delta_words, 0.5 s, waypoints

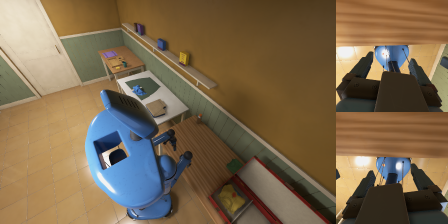R 201 1342 568, -3 99 15, 68 12 -72, 94. L 91 1337 740, 12 99 -8, 39 -12 -91, 94. Base. Camera 2364, 2 73 68, 100 -3 0

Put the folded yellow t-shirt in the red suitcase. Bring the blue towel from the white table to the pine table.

R right 1 near 1 tipaway 0 L right 1 near 1 tipaway 0 B496513500
